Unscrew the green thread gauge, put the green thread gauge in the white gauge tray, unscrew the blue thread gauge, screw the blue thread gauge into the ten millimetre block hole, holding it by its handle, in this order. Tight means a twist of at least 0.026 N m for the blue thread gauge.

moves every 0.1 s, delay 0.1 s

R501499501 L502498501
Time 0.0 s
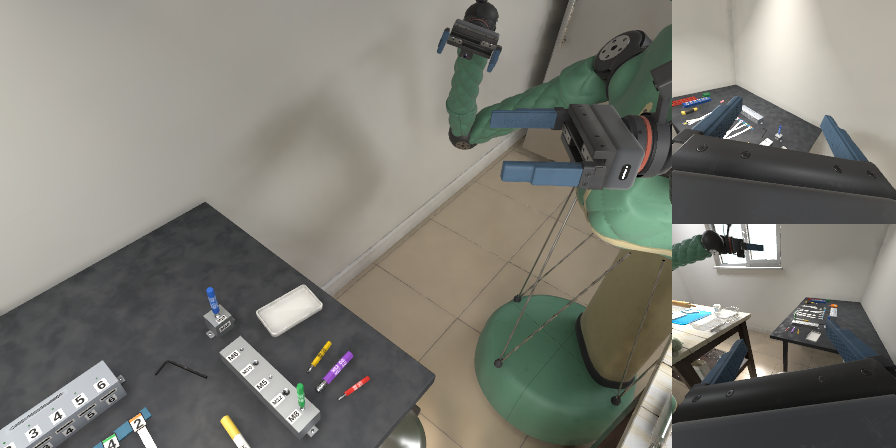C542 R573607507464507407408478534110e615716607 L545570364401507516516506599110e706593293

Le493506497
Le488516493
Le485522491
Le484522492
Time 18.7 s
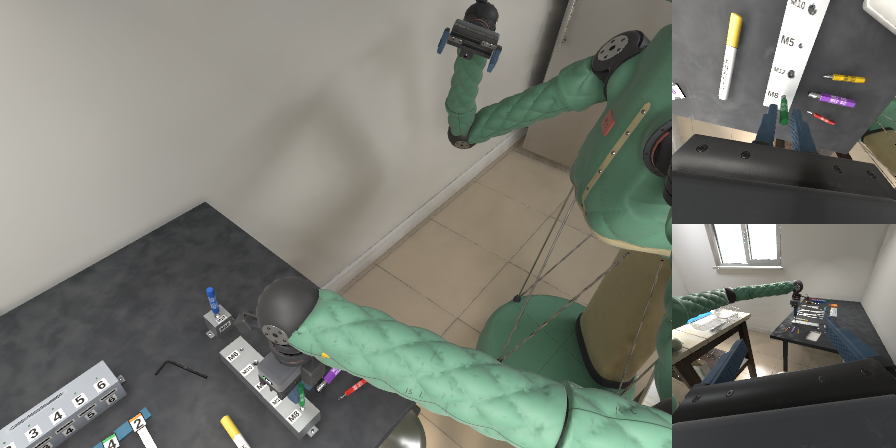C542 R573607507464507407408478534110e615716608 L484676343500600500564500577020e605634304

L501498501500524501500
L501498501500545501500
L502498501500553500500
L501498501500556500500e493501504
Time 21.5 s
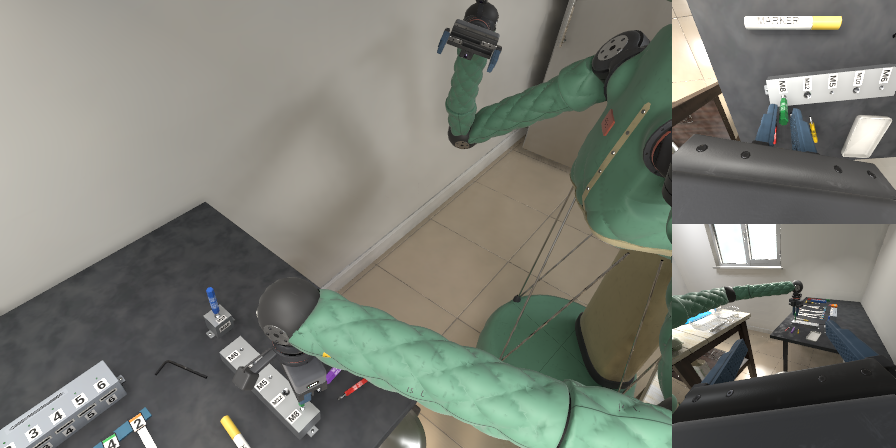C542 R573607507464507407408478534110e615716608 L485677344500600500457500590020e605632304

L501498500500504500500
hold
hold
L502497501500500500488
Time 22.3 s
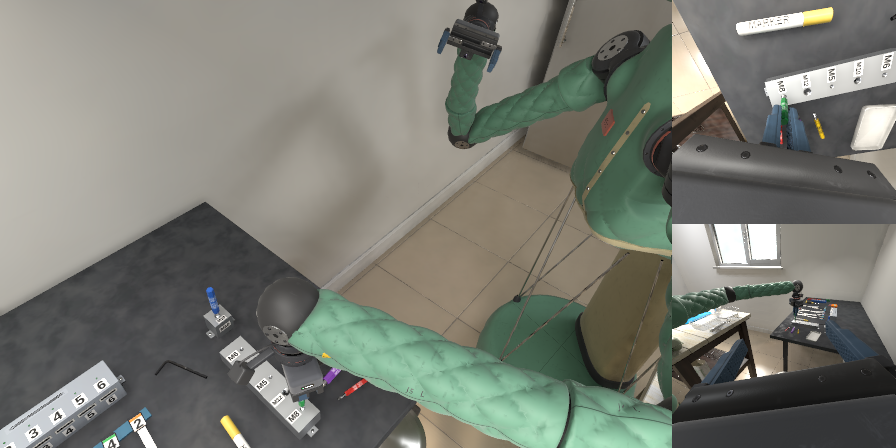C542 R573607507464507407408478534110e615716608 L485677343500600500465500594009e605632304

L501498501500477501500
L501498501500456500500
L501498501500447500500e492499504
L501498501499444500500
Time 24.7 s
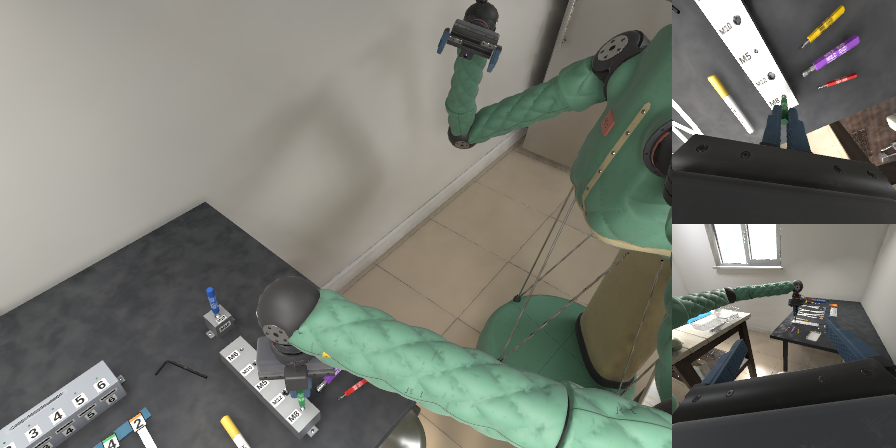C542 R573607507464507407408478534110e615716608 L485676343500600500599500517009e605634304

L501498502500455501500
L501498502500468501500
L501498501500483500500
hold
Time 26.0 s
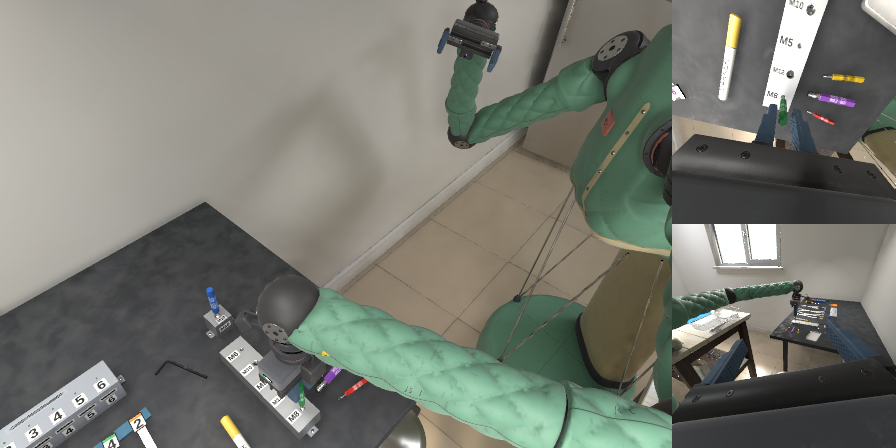C542 R573607507464507407408478534110e614716608 L484676344500600500564500577020e605634304

L501498500500535500500e495499503
L501498501500550500500
L502497501500555500500
L502498501500555500500
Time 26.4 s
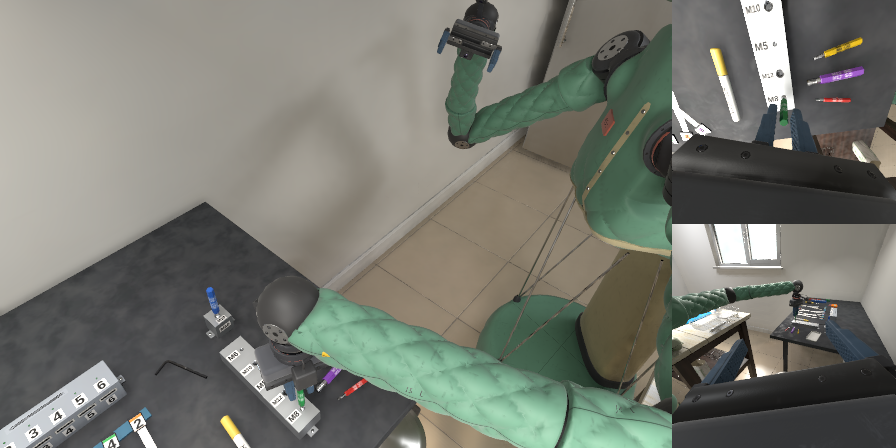C542 R573607507464507407408478534110e615715608 L484676343500600500591500541020e605633304

L501498500500557500500e495500503
L501498501500555500500
L501497501500556500500
L501498501500556500500
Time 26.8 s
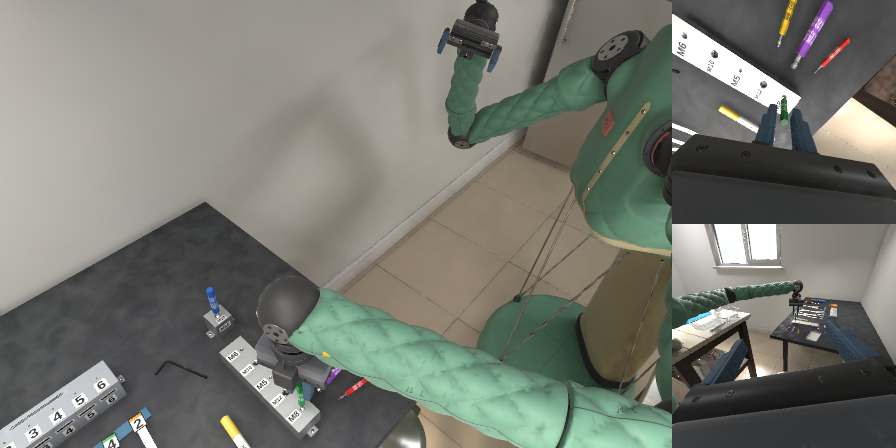C542 R573607507464507407408478534110e615715608 L485676344500600500587500451020e605633304

L501498501500555500500e495499503
L501498501500555500500
L501497500500556500500
L502499500500556500500
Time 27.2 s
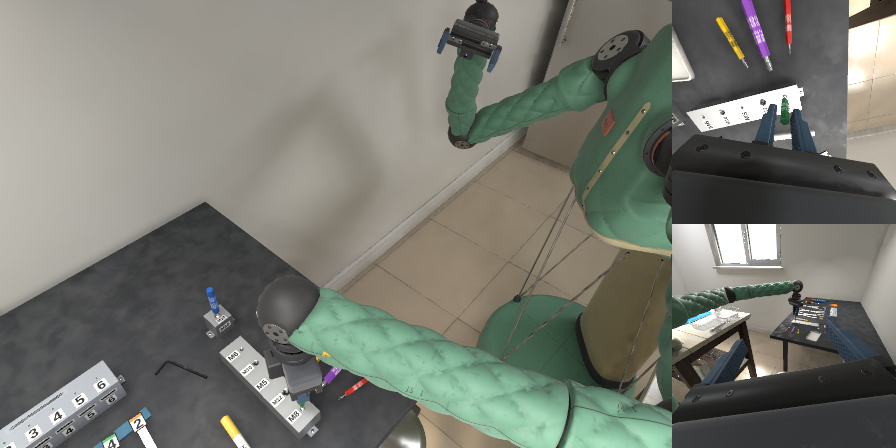C542 R573607507464507407408478534110e615715608 L484676344500600500533500405020e605633304

L501498501500556500500
L501498501500556500500e495499503
L501498501500556500500
L501497501499555500500
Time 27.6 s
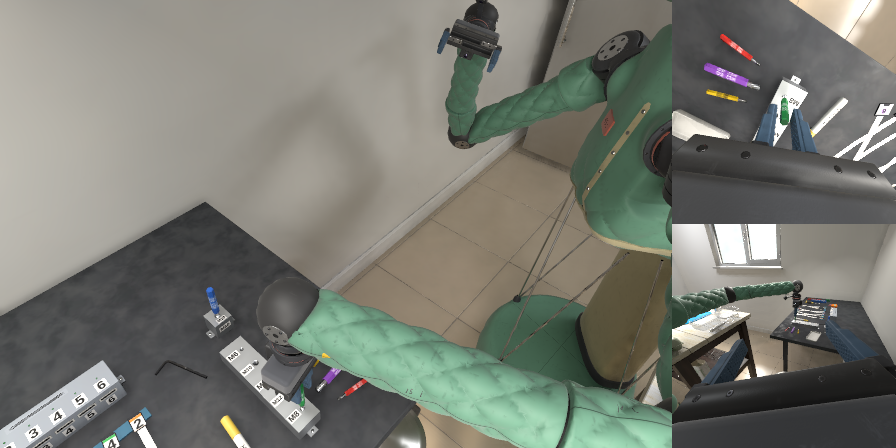C542 R573607507464507407408478534110e615716608 L485676343500600500442500418020e605633304

L501497501500556500500
L502498501500555500500e495501503
L502499500500555501500
L501498501500556501500
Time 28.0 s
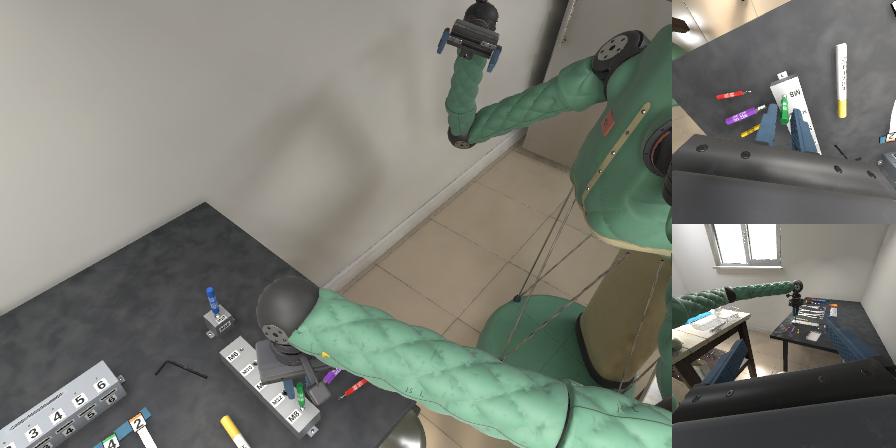C542 R573607507464507407408478534110e615715608 L485676344500600500401500489020e605632304

L501497501500556500500e493501504
L501498501500557500500
L501498501500555500500
L501498501500548500500e495499503
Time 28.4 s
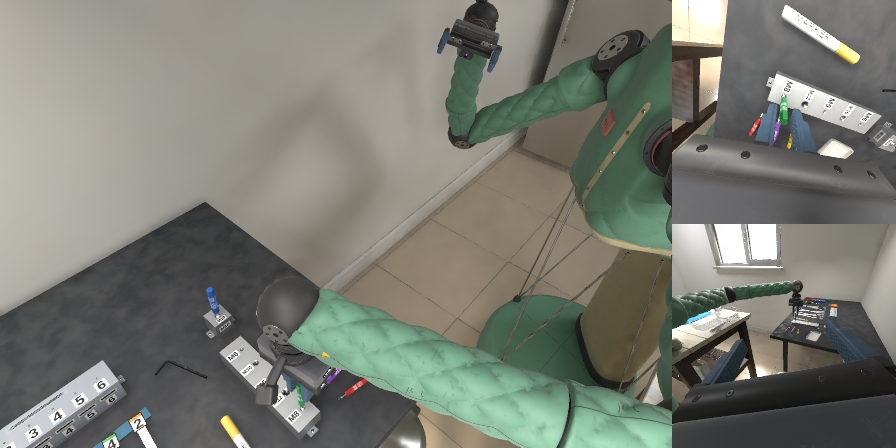C542 R573607507464507407408478534110e615715608 L485676343500600500425500566020e605632304

L501498501500533500500
L501497500500521501500
L501498501500513501500
L502498501500506500500
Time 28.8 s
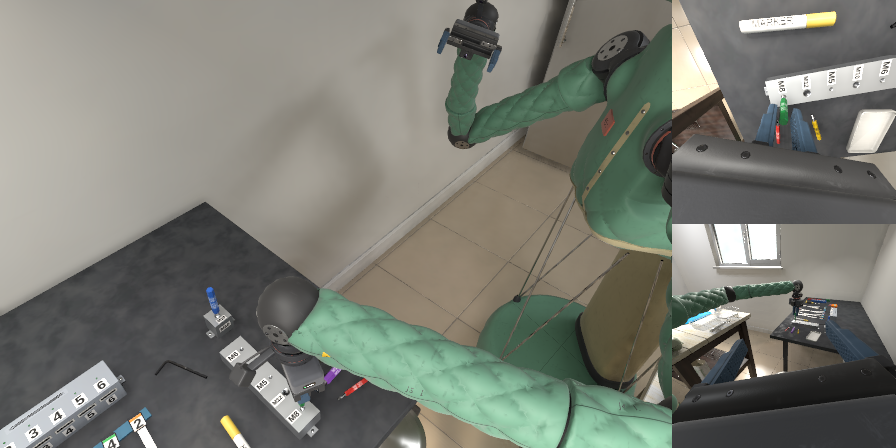C542 R573607507464507407408478534110e615716608 L485676343500600500462500593020e605631304

L501498501500502500500
L501498501
hold
L501498501500500500488
hold
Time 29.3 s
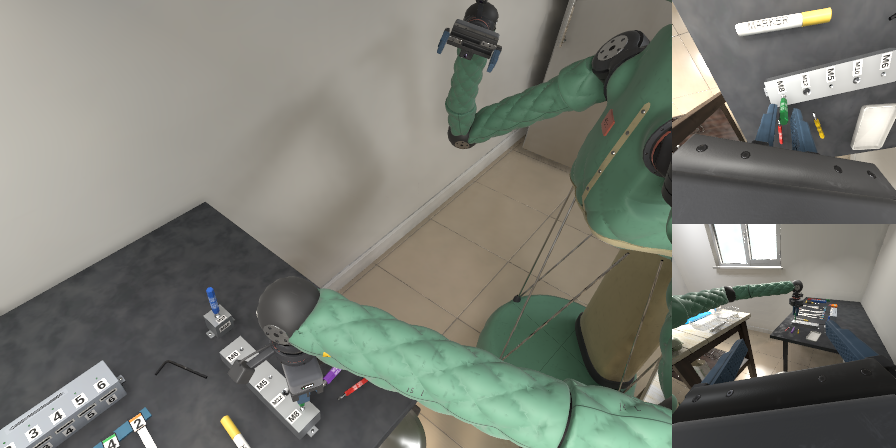C542 R573607507464507407408478534110e615716608 L485676343500600500466500594020e605632304

hold
hold
hold
L502498501499500500497
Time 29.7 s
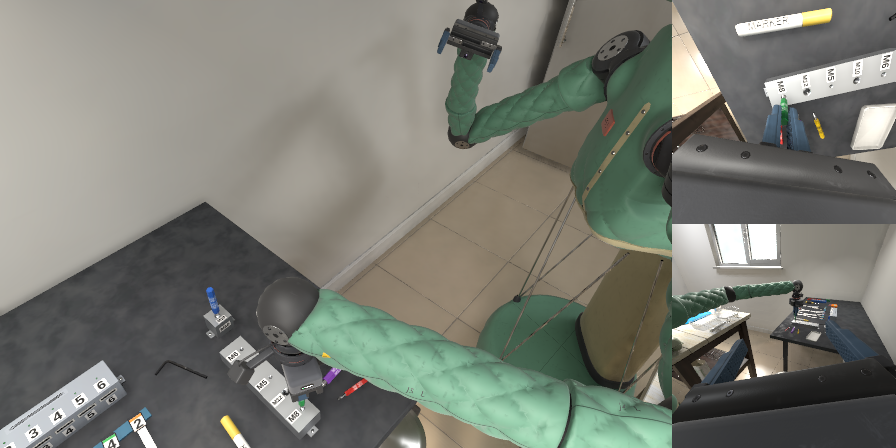C542 R573607507464507407408478534110e615716608 L484676343500600500466500594009e605632304

L502498501500487500500
L501498501500465500500
L501498501500450500500
L501498501500445500500e493502504
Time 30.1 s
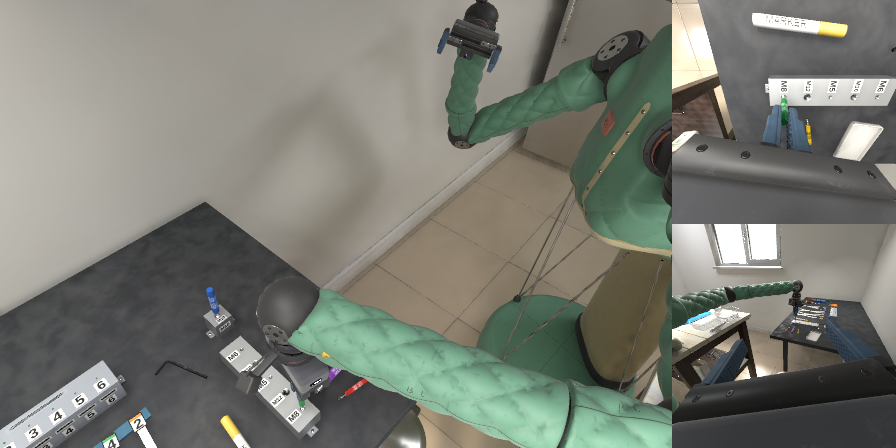C542 R573607507464507407408478534110e615716608 L484676343500600500445500583009e605632304

L501498501500445500500
L501498501500444500500
L501498501500443500500
L501498501500445500500e495500503
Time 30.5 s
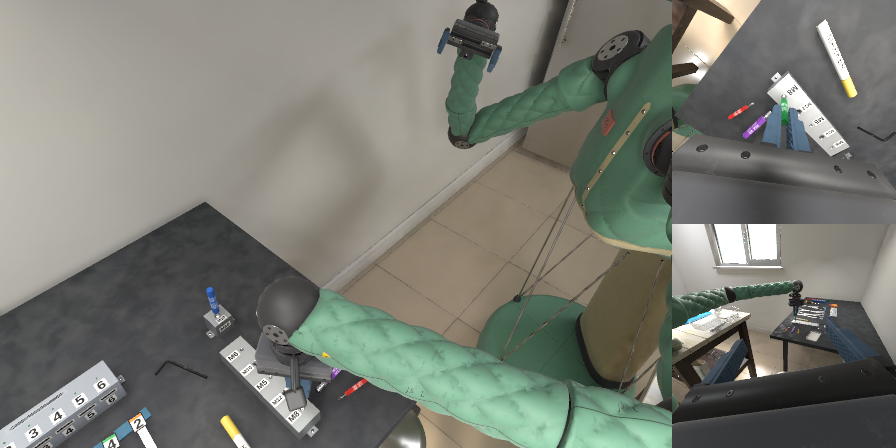C542 R573607507464507407408478534110e615716608 L485676343500600500400500504009e605632304

L501498501500445500500
L501498501500445500500
L501498501500444500500
L501498501500444500500
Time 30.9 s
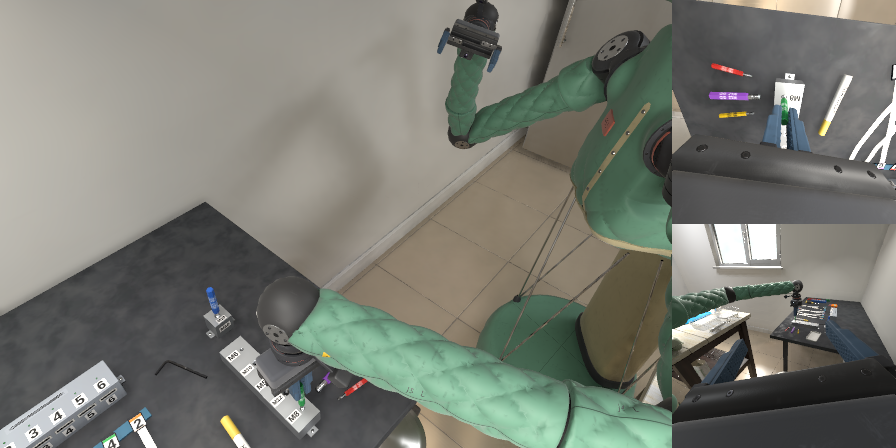C542 R573607507464507407408478534110e615716608 L485676343500600500430500429009e605632304

L501498501500444500500e495500503
L501498501500443500500
L501498501500445500500
L501498501500445500500
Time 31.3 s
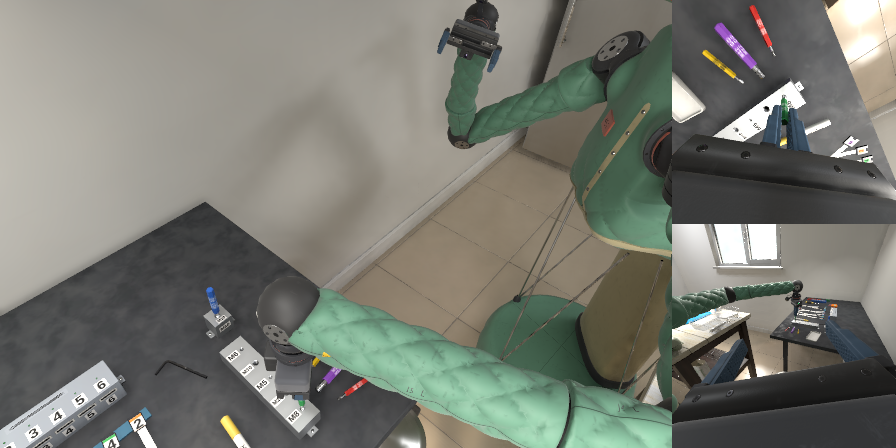C542 R573607507464507407408478534110e614716608 L485676343500600500506500400009e605632304

L501498501500444500500
L501498501500444500500e493501504
L501498501500444500500
L501498501500445500500
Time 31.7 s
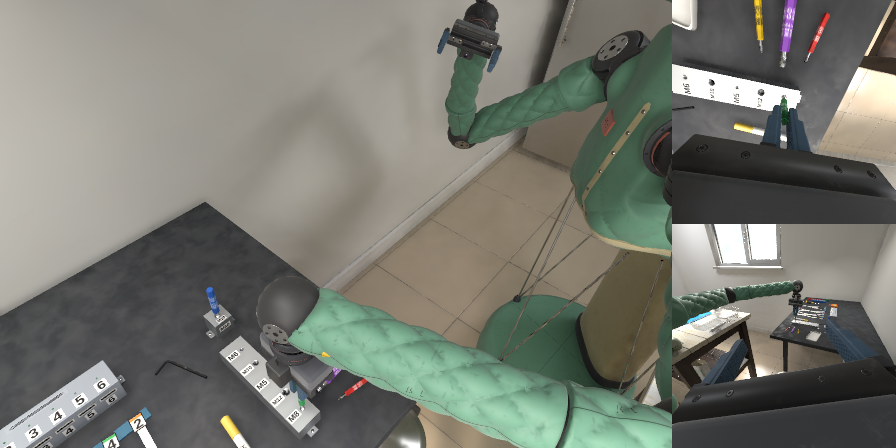C542 R573607507464507407408478534110e614715608 L485676343500600500578500437009e605633304

L501498501500444500500
L501498501500444500500e495500503
L501498501500444500500
L501498501500444500500
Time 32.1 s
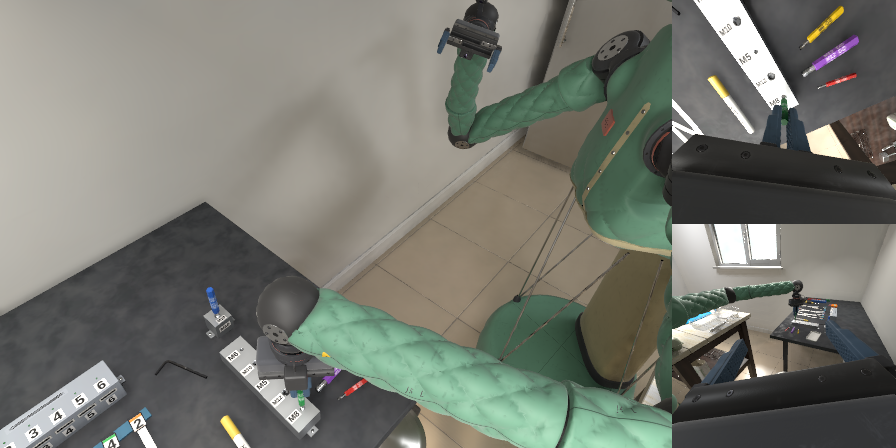C542 R573607507464507407408478534110e615716608 L485676343500600500599500517009e605633304

L501498501500451500500
L501498501500462500500
L501498501500477500500
L501498501500489500500
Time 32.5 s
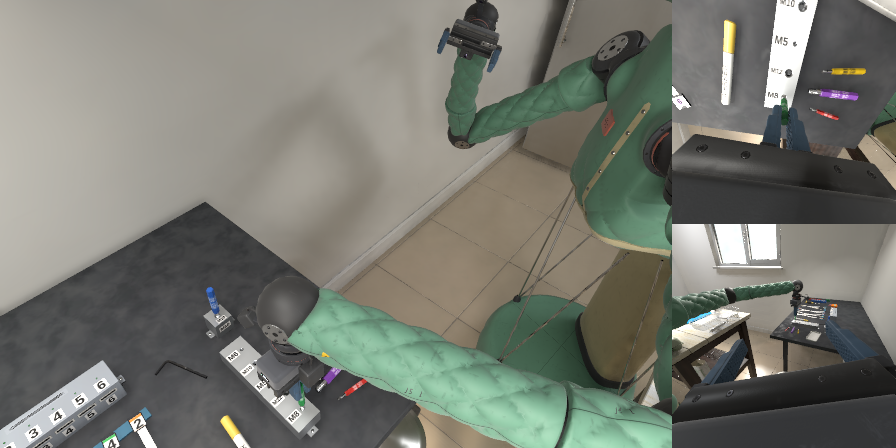C542 R573607507464507407408478534110e614716608 L484676343500600500568500573009e605634304

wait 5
L501499501
hold
hold
L501499501500500500511
hold
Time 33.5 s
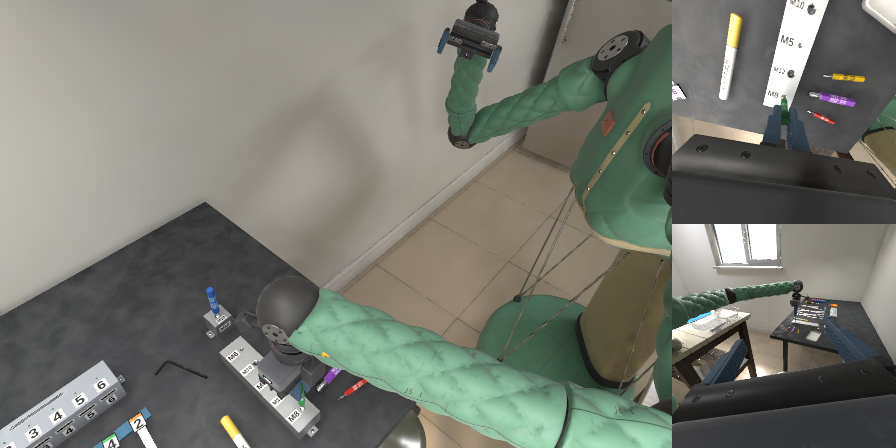C542 R573607507464507407408478534110e615716608 L484676343500600500564500577009e604634304

hold
hold
L502498501500513501500
L502497501500535501500e494499503
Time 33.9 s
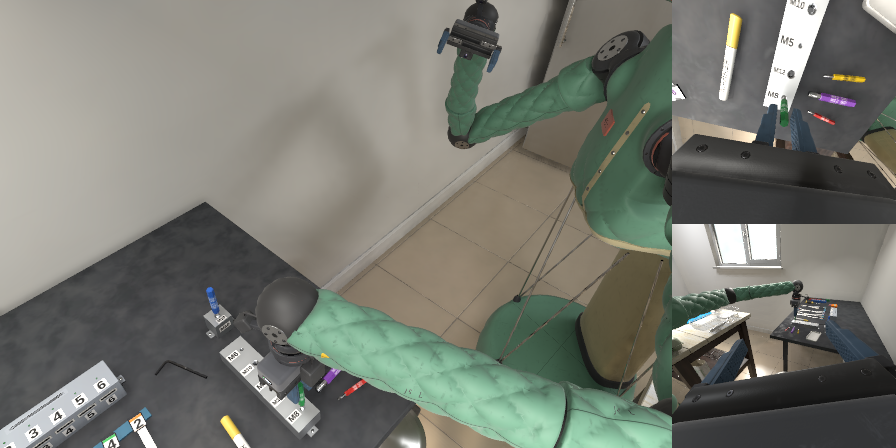C542 R573607507464507407408478534110e614716608 L484677343500600500566500575020e604634304

L502497501500550500500
L501497501500555500500
L501498501500555500500e495500503
L501498501500555500500
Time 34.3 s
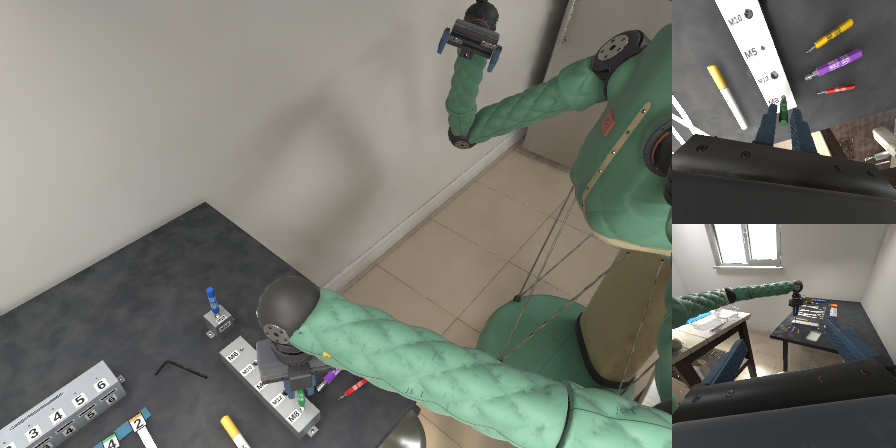C542 R573607507464507407408478534110e615715608 L485676344500600500598500521020e605634304

L501498500500555500500
L501498501500556500500
L501498501500556500500e493500504
L502498501500555500500
